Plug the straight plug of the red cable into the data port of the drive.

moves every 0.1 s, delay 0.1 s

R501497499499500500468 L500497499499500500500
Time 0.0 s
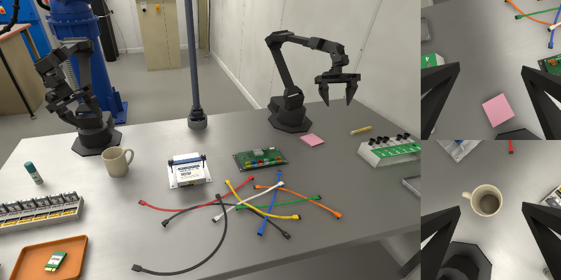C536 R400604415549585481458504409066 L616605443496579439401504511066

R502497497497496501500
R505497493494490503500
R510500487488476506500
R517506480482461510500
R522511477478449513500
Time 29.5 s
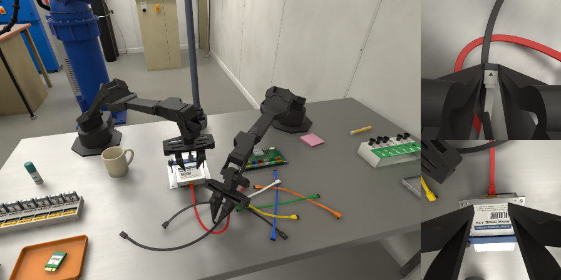C536 R483631389503599510403506476036 L504661358467584458422501563014

hold
hold
hold
hold
hold
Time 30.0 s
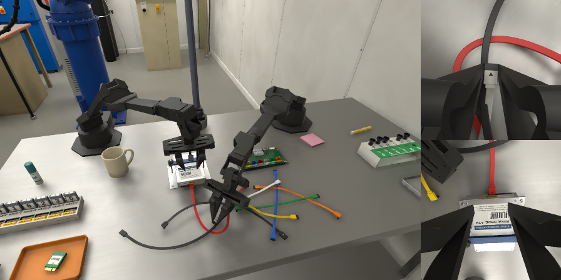C536 R483631389503599510403506476036 L504661358467584458422501563014

hold
hold
L496497502500501501506
hold
hold
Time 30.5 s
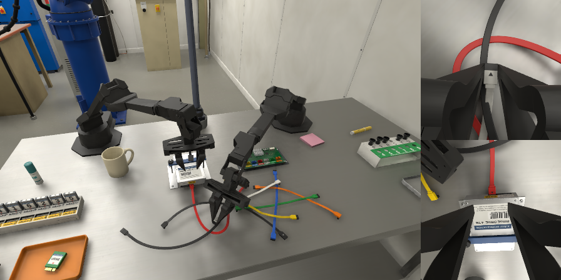C536 R483631389503599510403506476036 L504661358466584458422501563014

hold
L498480496497500502500
hold
hold
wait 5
L498480496497500502518
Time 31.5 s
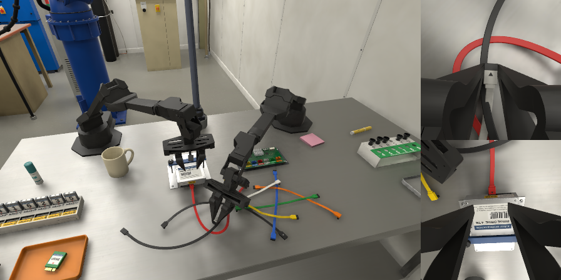C536 R483631389503599510403506476036 L504661358466584458422500563014

hold
hold
L494480499
hold
hold
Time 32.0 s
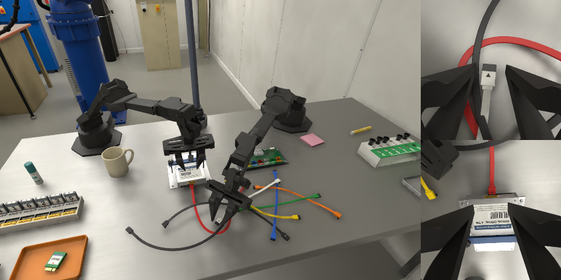C536 R483631389503599510403506476036 L505661357467584457422501562032

hold
hold
hold
hold
hold
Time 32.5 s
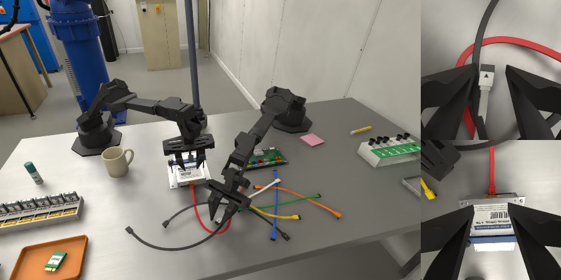C536 R483631389503599510403506476036 L505661357466584457422501563032

hold
L494469501
L494457503495501503500
L499445508
L505433512494501503500
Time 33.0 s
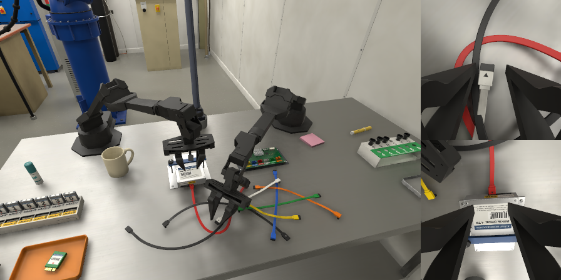C536 R483631389503599510403506476036 L505661359467585458422500563032

L514421517493500503500
L520416522
L525416527
L527419531494499503500
L528423535
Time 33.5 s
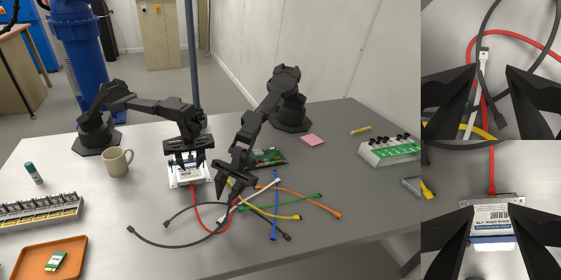C536 R483631389503599510403506476036 L512643369467584457422501563032

L528428539
L527434538
L524441535
L519450528
L513458520
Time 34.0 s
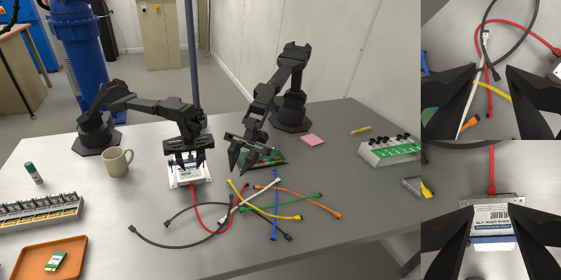C536 R483631389503599510403506476036 L522629382467584457422501562032

L508466512
L505471506
hold
hold
hold
R495478495497506496492 L501475500
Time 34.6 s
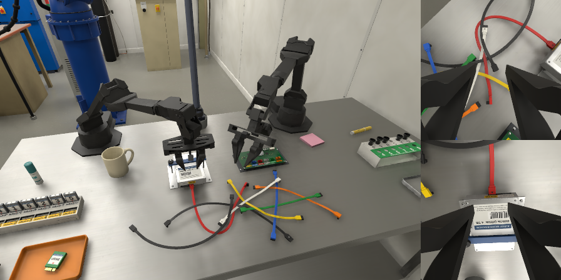C536 R483631389503599510403506476036 L524626385467584457422501562032

R488478489497514495500
R474480477497530493500
R461479467497545490500
R452481460498555488500
R449484458499560487500
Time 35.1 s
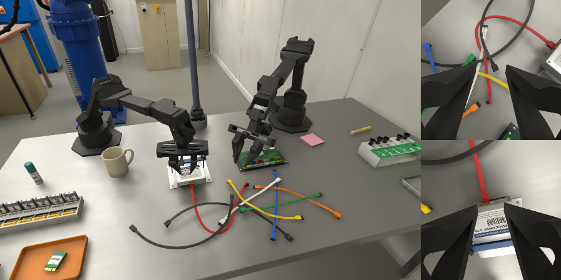C536 R475633383508599508401507508028 L524626385467584457422501562032

R450487460500562487500
R454489463501562487500
R457490465501562486500
R461492466502561485500
R464493468502561484500
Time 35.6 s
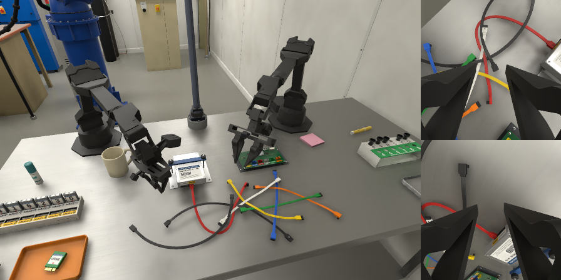C536 R457638369523597499441514580028 L524626385467584457422501562032

R467494470503560484500
R470495472503560483500
R473496474503559483500
R476496476503556483500
R480495479502549484500
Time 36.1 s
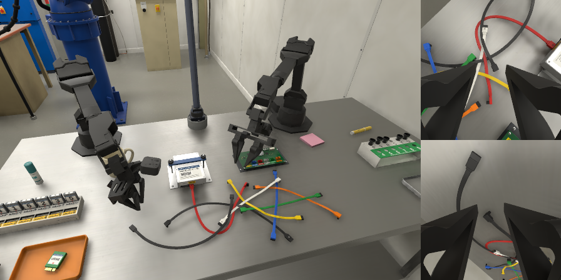C536 R445645359532593484521509597028 L524626385467584457422501562032

R485492483500538487500
R490488487499527490500
R495483491497516493500
hold
hold
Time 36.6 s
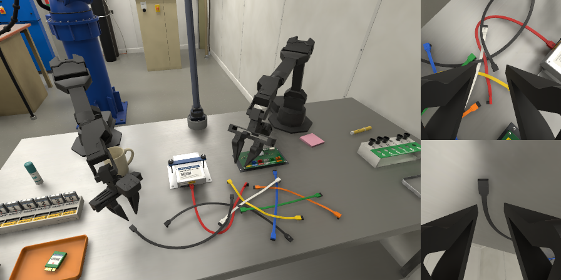C536 R440650355533591475561499579028 L524626385467584457422501562032

hold
R501489493497501498500
R501501490498501498500
R502510487498502498500
R502518485
R502521488499502499500
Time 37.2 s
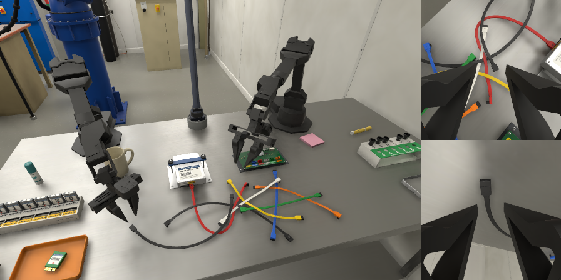C536 R440653353534591474563499578028 L524626385467584457422501562032

R501519490
R500515493
R500510495499501499500
hold
hold
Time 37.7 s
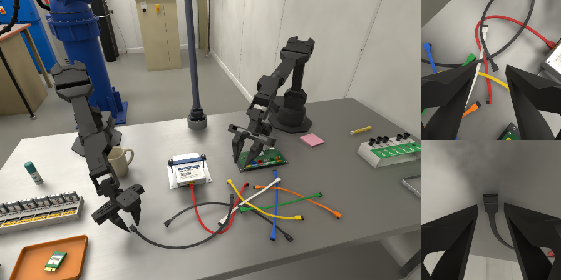C536 R440660351534591474564498577028 L524626385467584457422501562032

hold
R499501498499501499472
hold
R499501498
R498501498499500500500
hold
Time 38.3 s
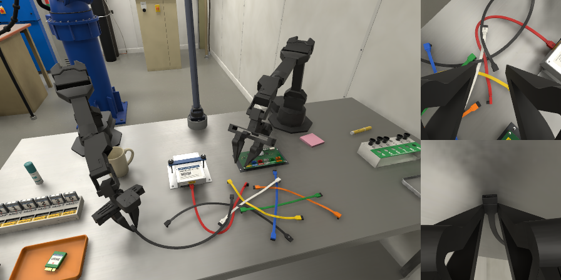C536 R440660351534590474564498577013 L524626385467584457422501562032

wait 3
R500496492499498500500
R501492485499496500500
R505489474498491500500
R508487464498487499500
R512487458497483498500
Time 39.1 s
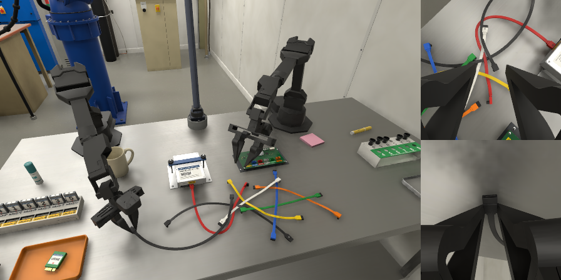C536 R441659346535590476557499582013 L524626385467584457422501562032

R513489455497481498500
R515491453497481498500
R516493453498481499500
R516495456498483499500
R515498462498485499500
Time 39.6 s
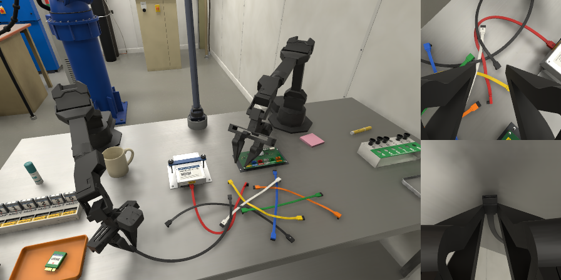C536 R446658330541590484534500594013 L524626385467584457422501562032

R512499471498488498500
R508499479498492498500
R505496487498495499500
R502496492
hold
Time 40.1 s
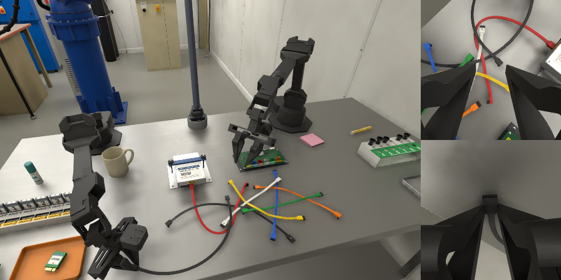C536 R450659323544589488524501597013 L524626385467584457422501562032

hold
hold
R500496497498500499523
hold
hold
